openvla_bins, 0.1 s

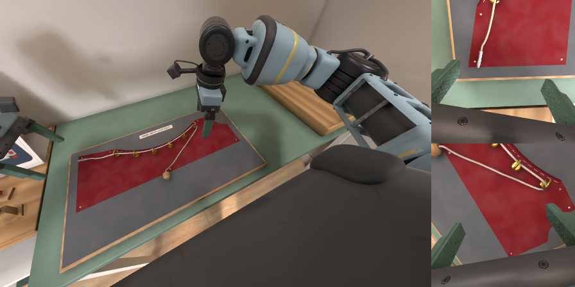R -40 -75 446, -20 62 76, -20 -78 59, 110. L -450 33 387, 25 52 82, 24 78 -57, 110. Base. Camera 446, 0 -60 -80

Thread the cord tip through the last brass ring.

done
